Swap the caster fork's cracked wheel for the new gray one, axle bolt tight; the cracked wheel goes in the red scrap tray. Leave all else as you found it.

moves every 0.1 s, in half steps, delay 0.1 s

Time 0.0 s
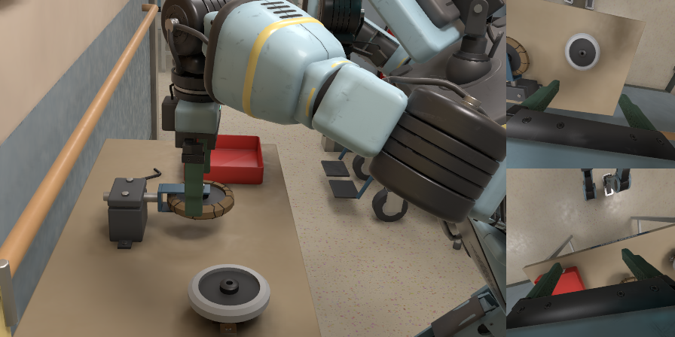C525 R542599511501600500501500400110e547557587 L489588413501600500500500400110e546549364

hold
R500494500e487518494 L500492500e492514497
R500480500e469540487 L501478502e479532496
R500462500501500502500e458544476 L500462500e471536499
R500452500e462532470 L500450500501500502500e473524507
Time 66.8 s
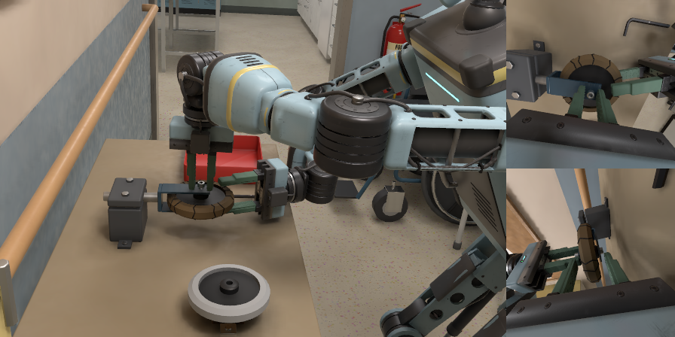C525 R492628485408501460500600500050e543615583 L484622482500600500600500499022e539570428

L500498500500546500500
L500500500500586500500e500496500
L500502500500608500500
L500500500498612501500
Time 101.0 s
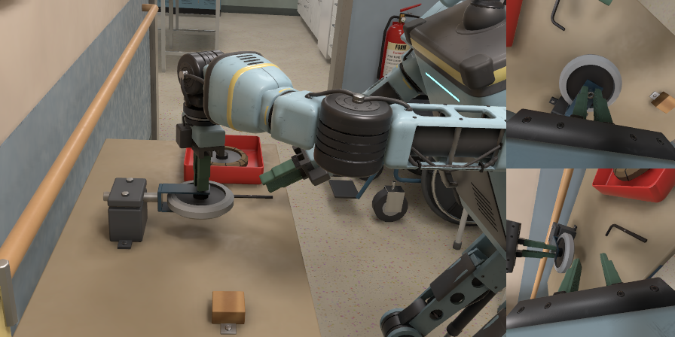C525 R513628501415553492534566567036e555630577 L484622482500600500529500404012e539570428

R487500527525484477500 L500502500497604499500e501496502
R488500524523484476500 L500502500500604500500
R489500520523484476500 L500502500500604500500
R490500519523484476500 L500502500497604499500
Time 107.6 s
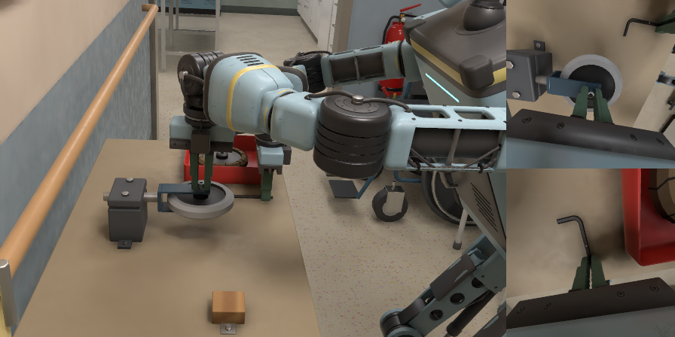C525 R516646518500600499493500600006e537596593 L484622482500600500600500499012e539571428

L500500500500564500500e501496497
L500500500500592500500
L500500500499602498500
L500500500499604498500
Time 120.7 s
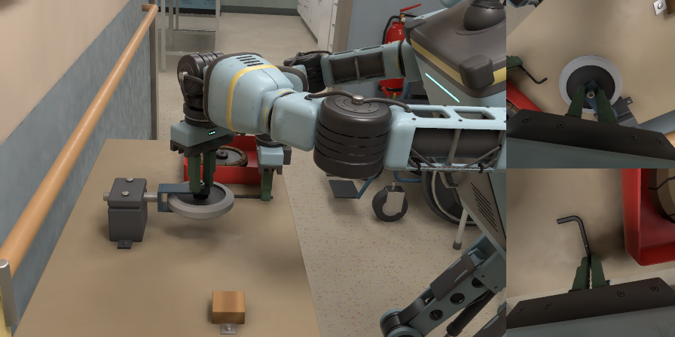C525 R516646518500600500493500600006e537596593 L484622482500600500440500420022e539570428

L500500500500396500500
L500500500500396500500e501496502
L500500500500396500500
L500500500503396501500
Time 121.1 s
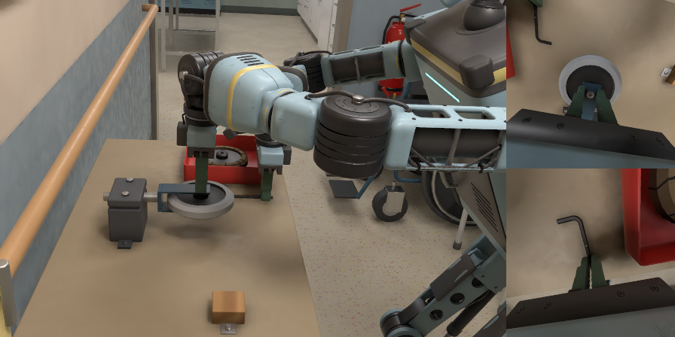C525 R516646518500600500493500600006e537596593 L484622482500600499513499401022e539570428

L500502500503396501500
L500500500500396500500e500496500
L498500501500396500500
L498500501501396502500
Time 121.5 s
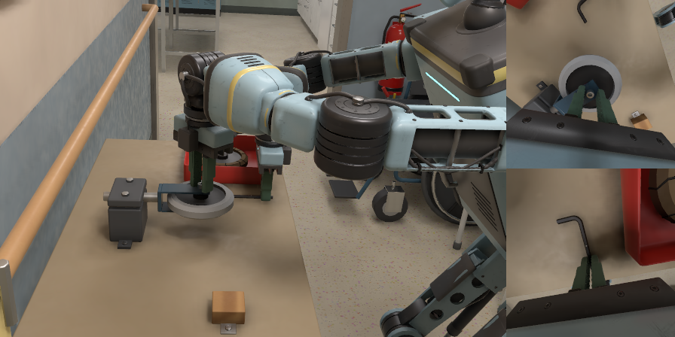C525 R516646518500600500493500600006e537596593 L484622482500600500579500438022e539570428

L500500500501404502500
L500500500500438500500e502496499
L500500500
L500500500500496500500
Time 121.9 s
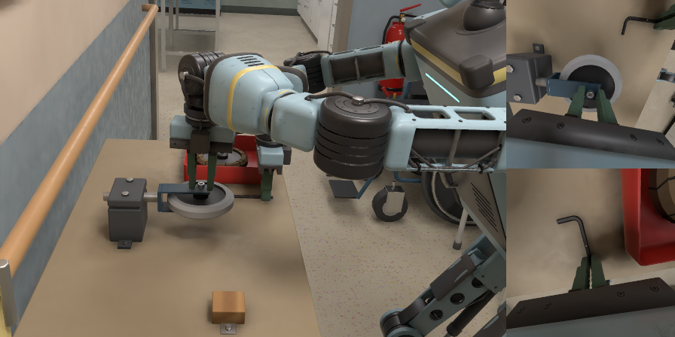C525 R516646518500600500493500600006e537596593 L484622482500600500600500497022e539570428

hold
hold
L500500500500500500478
hold
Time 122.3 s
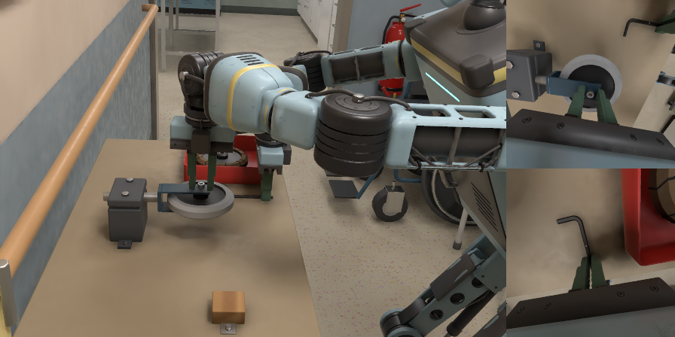C525 R516646518500600500493500600006e537596593 L484622482500600500600500499022e539570428

hold
hold
L500500500500508500500
L500500500500544500500
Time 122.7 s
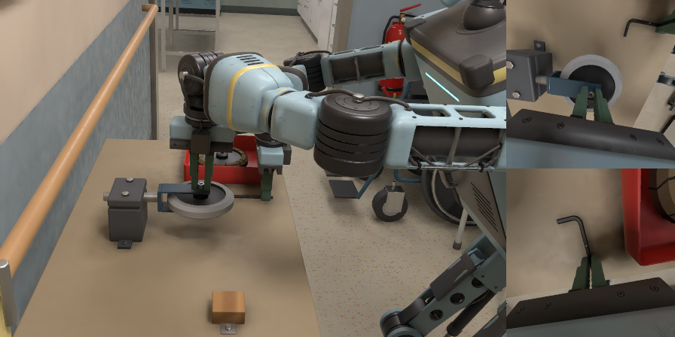C525 R516646518500600500493500600006e537596593 L484622482500600500600500499012e539570428

L500500500499582498500
L500500500499600498500
L500500500499604498500e502496499
L500500500500604500500
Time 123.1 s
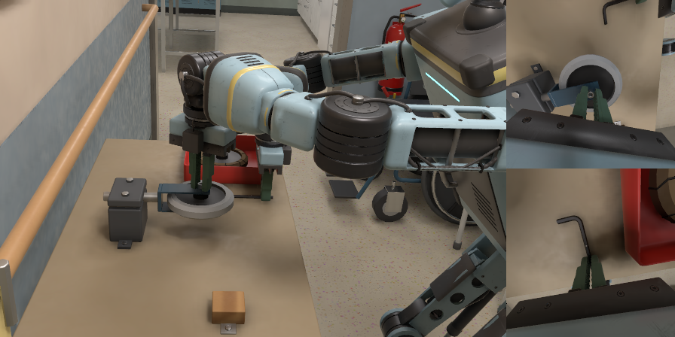C525 R516646518500600500493500600006e537596593 L484622482500600500587500451012e539571428

L500500500500604500500
L500500500499604498500
L500500500497606499500e501494502
L500498500498604501500
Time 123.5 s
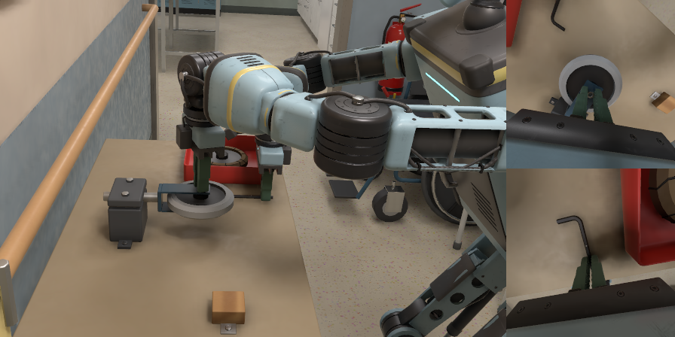C525 R516646518500600500493500600006e537596593 L484622482500600500529500404012e539571428

L500500500500606500500
L500500500499604498500
L500500500498604501500e500496500
L500498500498606501500
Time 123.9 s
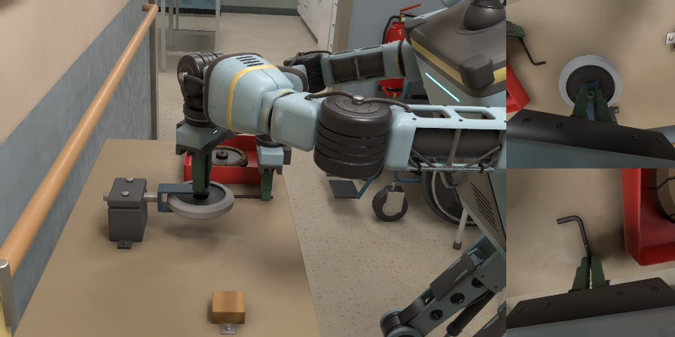C525 R516646518500600500493500600006e537596593 L484622482500600500454501411012e539571428

L500500500498606501500
L500500500498604501500
L500500500500604500500e501496497
L500500500499604498500
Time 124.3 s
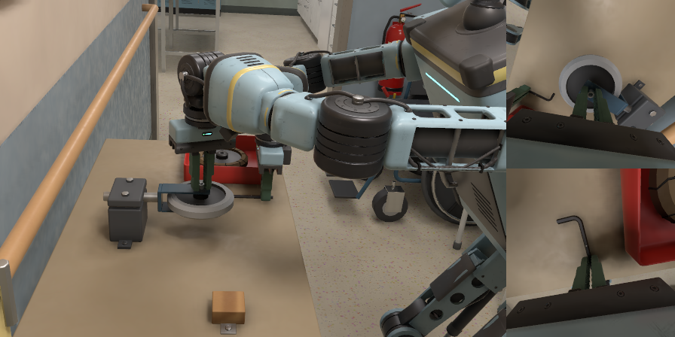C525 R516646518500600500493500600006e537596593 L484622482500600500405500468012e539571428

L500500500497604499500
L500500500498604501500
L500500500500604500500e501496497
L500500500500604500500
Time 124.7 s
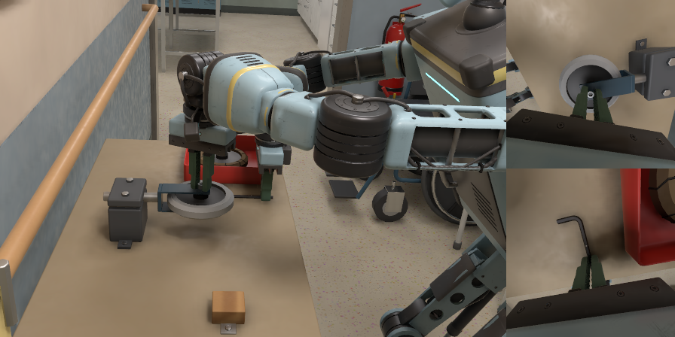C525 R516646518500600500493500600006e537596593 L484622482500600500410500544012e539570428

L500500500500604500500
L500500500500604500500
L500498500498604501500e500496500
L500498500498604501500
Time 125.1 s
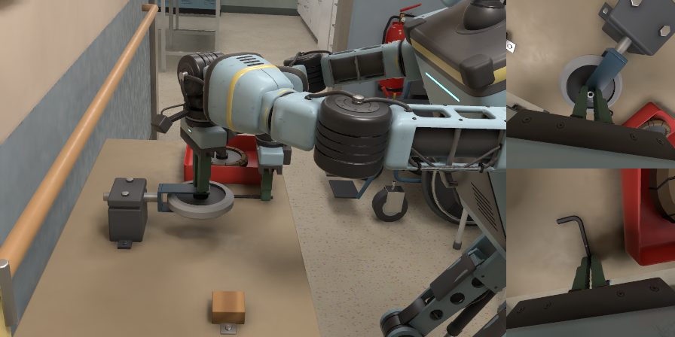C525 R516646518500600500493500600006e537596593 L484622482500600500465500594012e539571428

L500500500499598498500
L500500500499562498500
L500500500500524500500
hold
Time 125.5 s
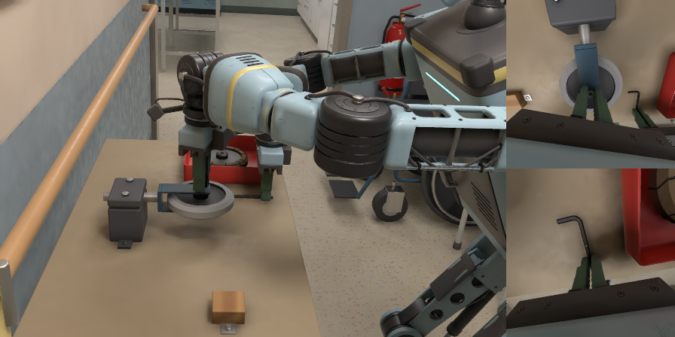C525 R516646518500600500493500600006e537596593 L484622482500600500529500596012e539570428

hold
L500500500500500500510
hold
hold
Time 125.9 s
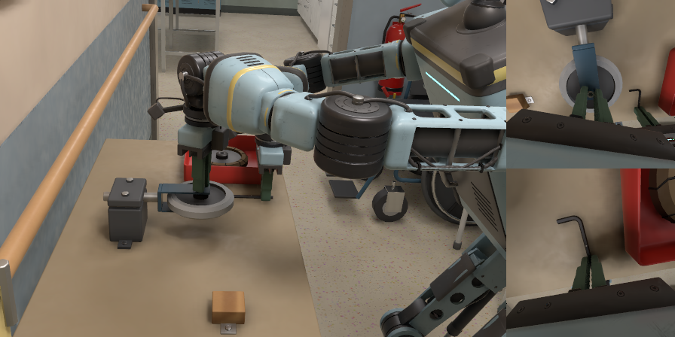C525 R516646518500600500493500600006e537596593 L484622482500600500531500595020e539570428

hold
L500500500500492500500
L500500500500454500500e500494500
L500500500500416500500
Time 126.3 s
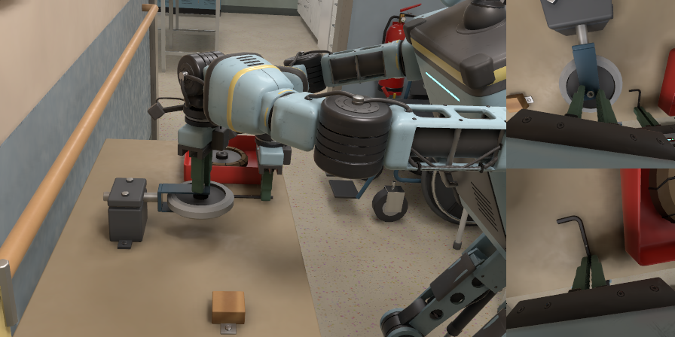C525 R516646518500600500493500600006e537596593 L484622482500600500529500596022e539571428

L500500500500398500500
L500500500500394500500e500498500
L500500500501392502500
L500500500501392502500
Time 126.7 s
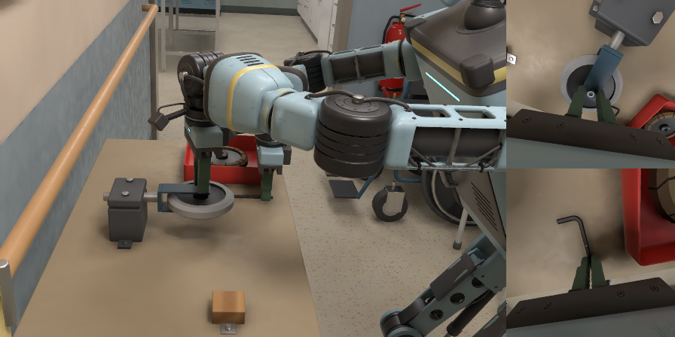C525 R516646518500600500493500600006e537596593 L484622482500600500461500592022e539570428

L500500500500392500500
L498500501500392500500e500496504
L500500500500392500500
L500500500501394502500
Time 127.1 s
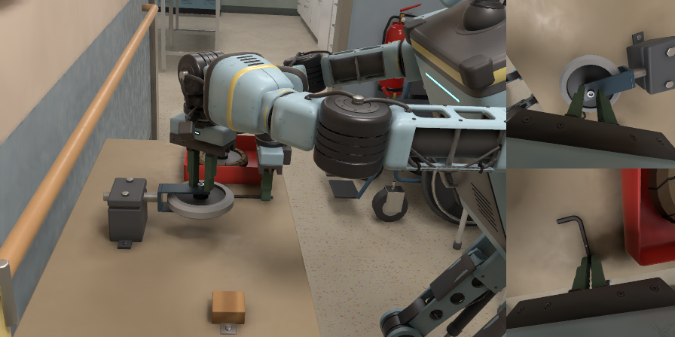C525 R516646518500600500493500600006e537596593 L484622482500600500407500536022e539570428

L500502500503392501500e499500498
L500500500502390499500
L500500500500392500500
L500502500500394500500e500498500
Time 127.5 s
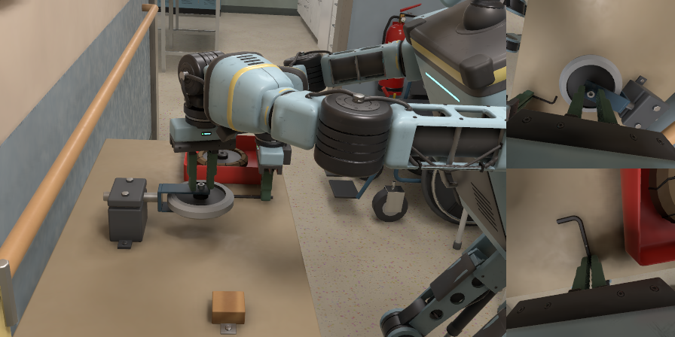C525 R516646518500600500493500600006e537596593 L484622482500600500409500459022e539570428

L500500500501392502500
L500500500501394502500
L500500500502392499500
L499500498502392499500e500498500
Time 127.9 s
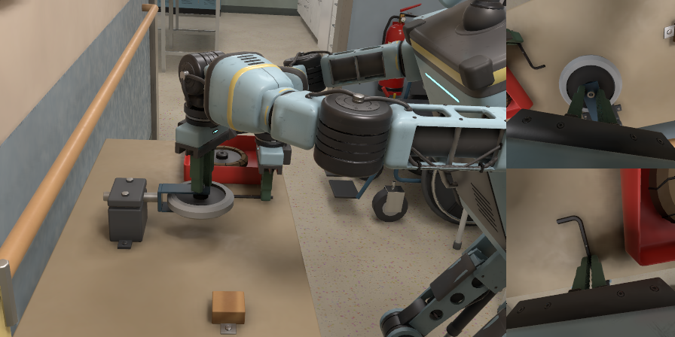C525 R516646518500600500493500600006e537596593 L484622482500600500465500406022e539570428

L500500500500392500500
L500500500501394502500
L500502500501394502500e498498501
L500500500500392500500
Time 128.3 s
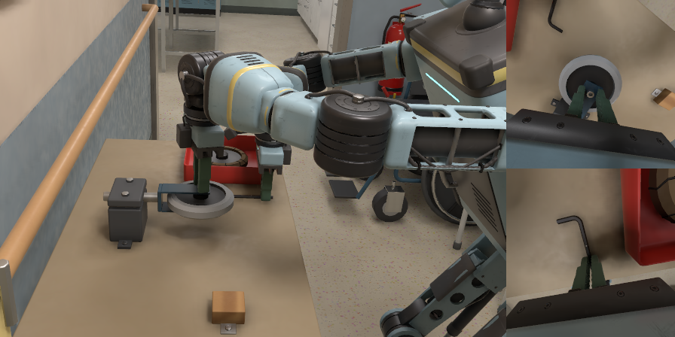C525 R516646518500600500493500600006e537596593 L484622482500600500543500410022e539570428

L498500501502392499500
L500500500503394501500
L500500500501392502500e498496501
L500500500500398500500
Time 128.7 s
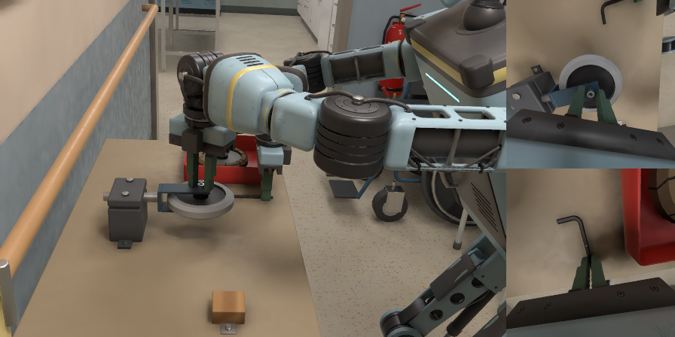C525 R516646518500600500493500600006e537596593 L484622482500600500594500467022e539571428

L498500501500438500500
L500502500500476500500
hold
hold
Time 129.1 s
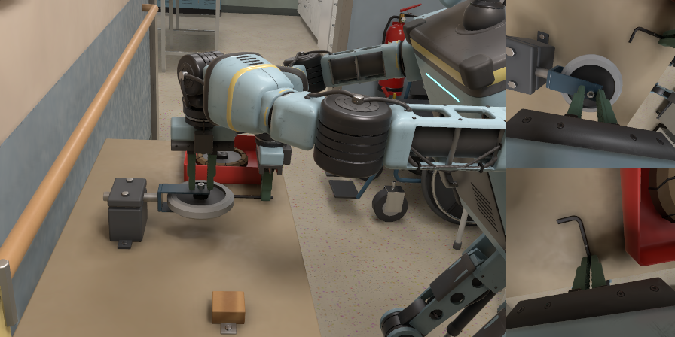C525 R516646518500600500493500600006e537596593 L484622482500600500599500515022e539570428

L500500500500502500478
hold
hold
hold
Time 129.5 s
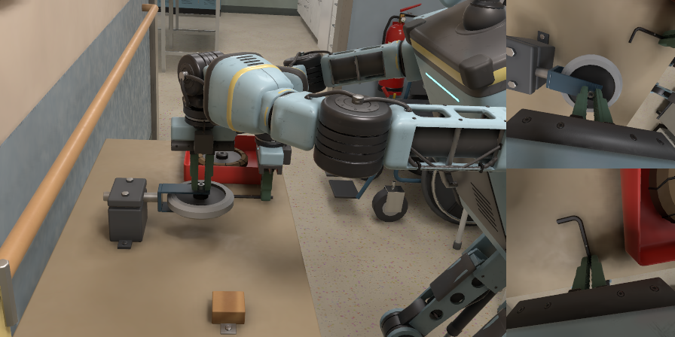C525 R516646518500600500493500600006e537596593 L484622482500600500599500514012e539570428

L500500500500508500500
L500500500500546500500
L500500500500586500500
L500500500499606498500e502494499
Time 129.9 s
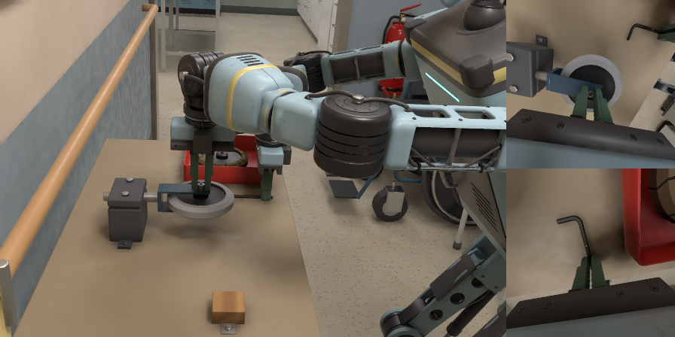C525 R516646518500600500493500600006e537596593 L484622482500600500600500501012e539570428

L500500500499610498500
L500500500498610501500
L500500500498610501500
L500500500499612498500e502496499
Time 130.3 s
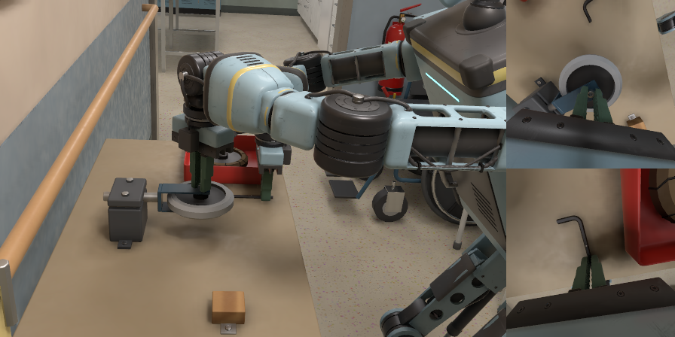C525 R516646518500600500493500600006e537596593 L484622482500600500571500429012e539570428

L500500500499610498500
L500500500499610498500
L500500500500612500500
L500498500498612501500e500496500
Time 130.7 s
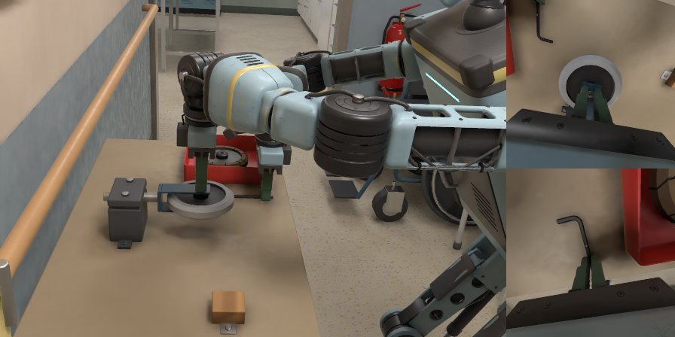C525 R516646518500600500493500600006e537596593 L484622482500600500497500400012e539570428

L500498500498610501500
L500500500497610499500
L500500500499612498500e502496499
L500500500500612500500
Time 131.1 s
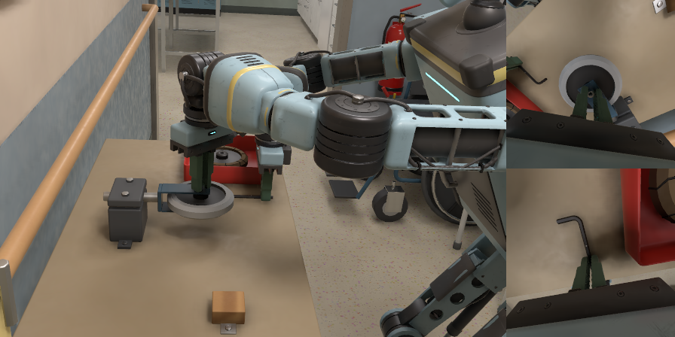C525 R516646518500600500493500600006e537596593 L484622482500600500425500434012e539570428

L500500500498612501500
L500500500498610501500
L500500500500610500500e500496500
L500500500500612500500
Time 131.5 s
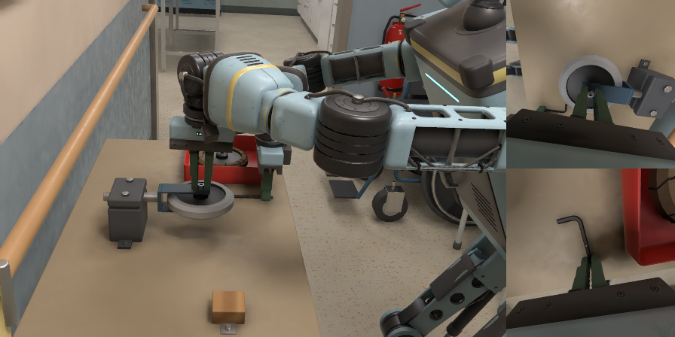C525 R516646518500600500493500600006e537596593 L484622482500600500400500510012e539570428

L500500500498612501500
L500500500498612501500
L500500500500612500500e498496501
L500500500499612498500
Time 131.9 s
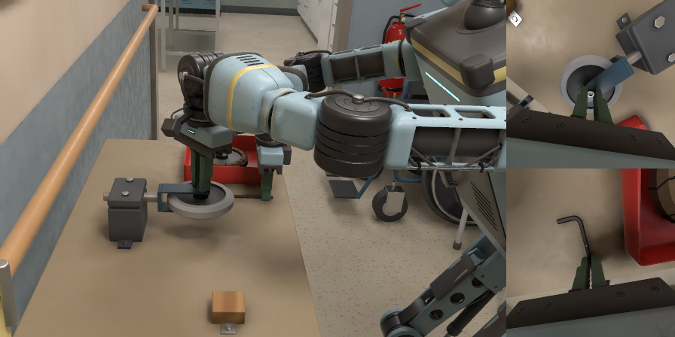C525 R516646518500600500493500600006e537596593 L484622482500600500439500580012e539570428

L500500500497610499500
L500500500500610500500
L500500500500602500500
L500500500500566500500e501494497
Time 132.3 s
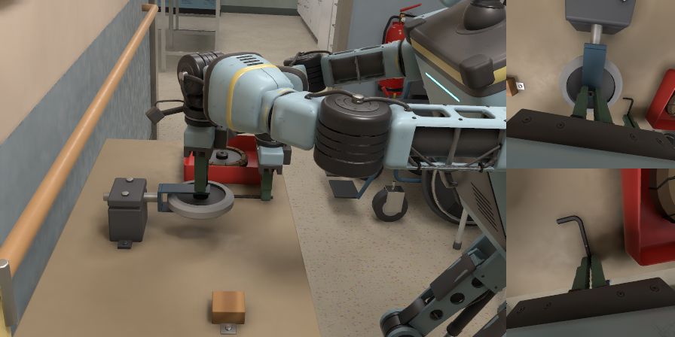C525 R516646518500600500493500600006e537596593 L484622482500600500517500599012e539570428

hold
L500500500500506500500
hold
hold
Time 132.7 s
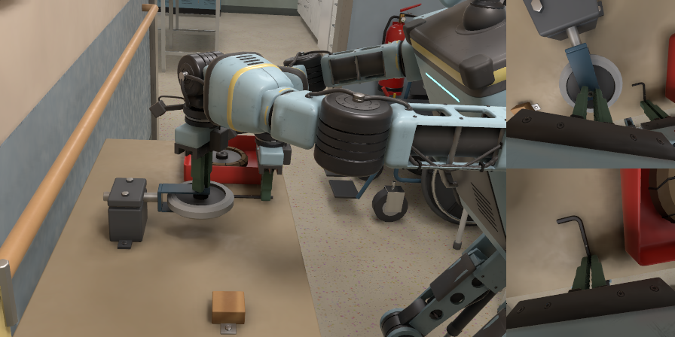C525 R516646518500600500493500600006e537596593 L484622482500600500545500589012e539570428

L500500500500500500540
L500500500500500500540
L500500500500500500540
L500500500500500500540
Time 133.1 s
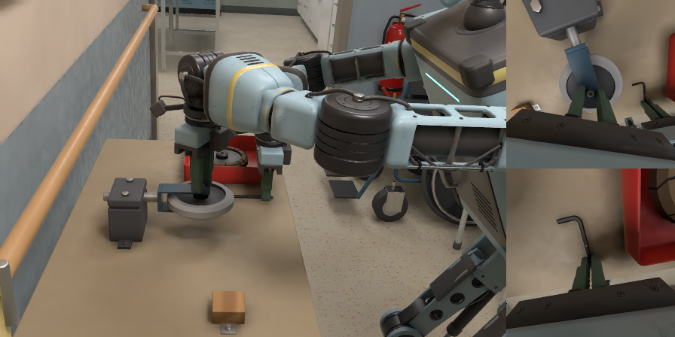C525 R516646518500600500493500600006e537596593 L484622482500600500545500589029e539570428

L500500500500500500527
hold
R500500500 L500498500
R500486500 L500484500
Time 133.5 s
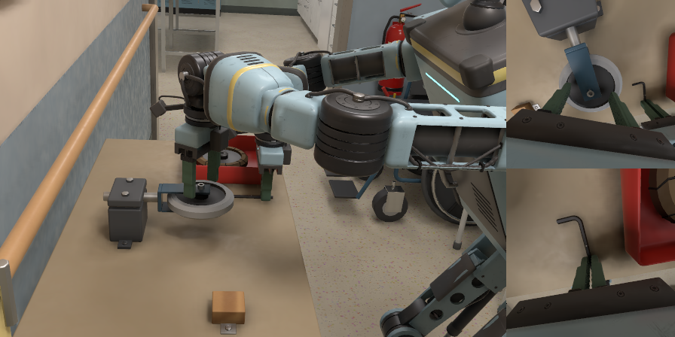C525 R516646518500600500493500600006e537596593 L484622482500600500545500589070e539570428

R500468500 L500470500500498500500
R494450500500500504500 L500464500500490500500
R485440500500502511500 L502466499500480500500
R468440500499504520500 L504478499500470500500
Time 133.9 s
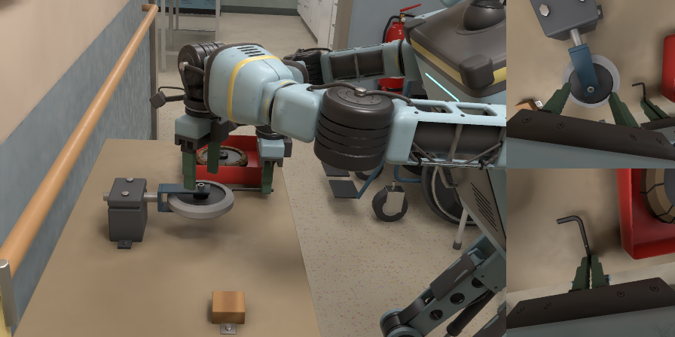C525 R515640518499600500493500600006e536593593 L484617482500600500542500591070e539567428

R454448499500508528500 L503490497500464500500
R446450500499510535500 L503496497500462500500
R442448500498508538500 L503498497500462500500
R442450502498508538500 L503498497500464500500
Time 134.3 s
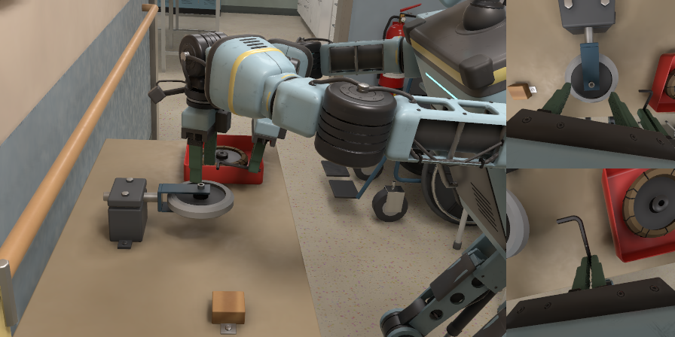C525 R506628518479598500498499600006e535587593 L485614482500600500518500598070e539566427

R442450502498510538500 L504496499500462500500e502492495
R442448500496510538500 L504496499500462500500
R444446499496508538500 L503496497500462500500
R444446501496506538500 L505498496500462500500
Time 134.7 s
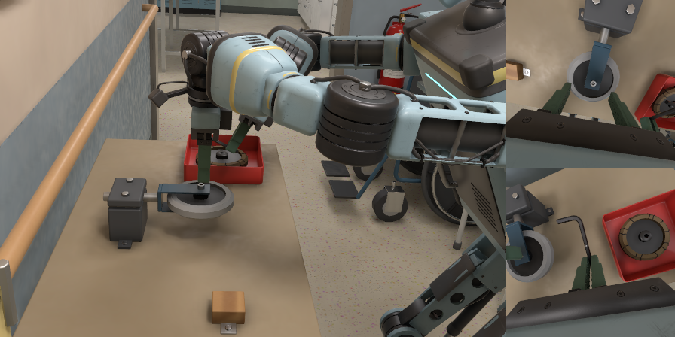C525 R494617518453589501505502600006e534581593 L485613481500600500490500600070e539565426

R444448501494508539500 L505498496500462500500
R446448500494506539500 L504498499500464500500
R448448499494504539500e500482504 L504496499500464500500
R452454498496502538500 L503496497500462500500
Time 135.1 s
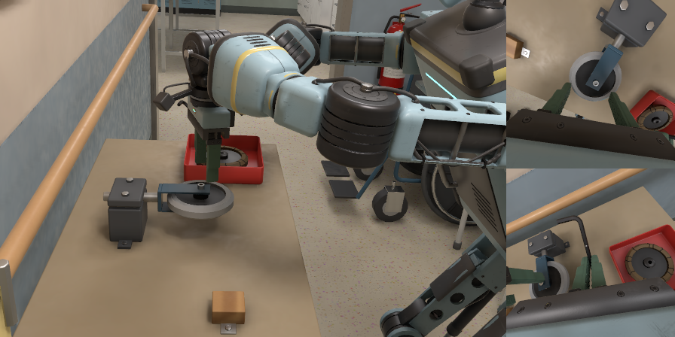C525 R482606518430572501509507599006e534578593 L486612480500600500463500593070e540565425

R455458496496498538500 L503496497500462500500e502492495
R461466494496494538500 L503496497500462500500
R467472492498492538500 L504496499500462500500
R472480490501490539500 L504498499500462500500
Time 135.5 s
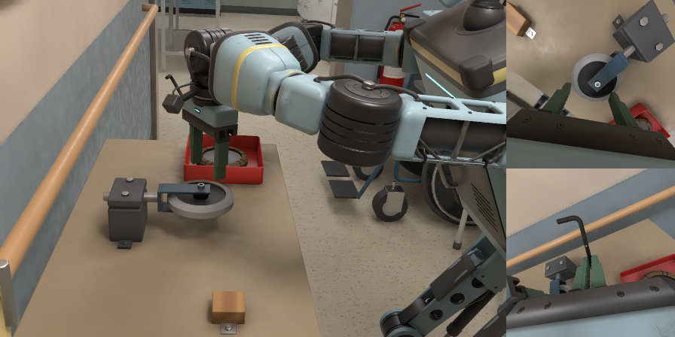C525 R472597518413549498505513599006e534576595 L487612480500600500438500579070e540564424

R478484487502490538500 L503498497500462500500
R480486489504490537500 L505496496502462499500
R480486489504488537500 L506496498502464499500
R480486489502488538500 L504496499500464500500
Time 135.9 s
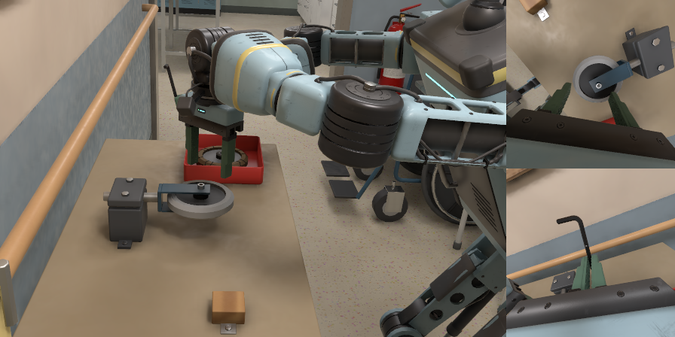C525 R467593515403524492494511599006e535580596 L488611479500600500418500558070e540564423

R480486489502490538500 L503496497500462500500e502492495
R482486488504490537500 L503496497500462500500
R486486486506490536500 L503498497500462500500
R488490486509490537500 L504498499500462500500
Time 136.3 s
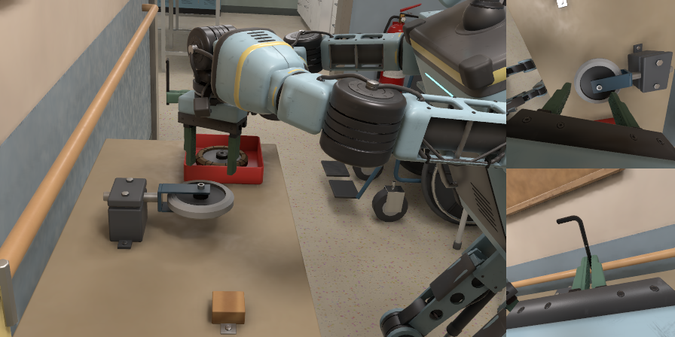C525 R462590513401497484484505599006e535584596 L488610479500600500406500533070e540563422

R491490482511488537500 L503496497500462500500
R498494479513484533500e501506497 L503496497500462500500
R503494475516482530500e500496500 L505496496500462500500
R505494474521482526500 L506496498500462500500
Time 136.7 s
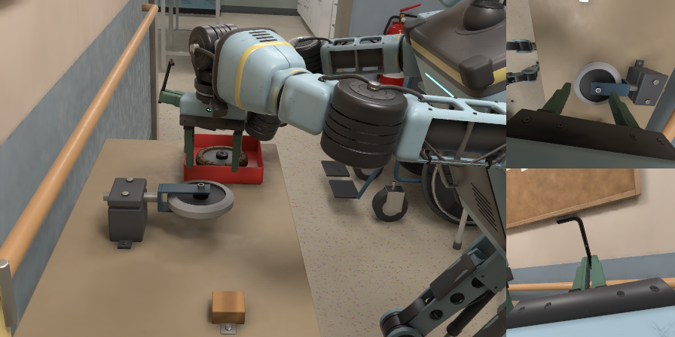C525 R461588509407473474475492597006e536587595 L489609478500600500400500505070e541563421

R508500473523482525500 L503498497500464500500
R511500474523482525500 L503496497500462500500e502492495
R513504473523482525500 L503496497500462500500
R514500471523482525500 L504496499500462500500
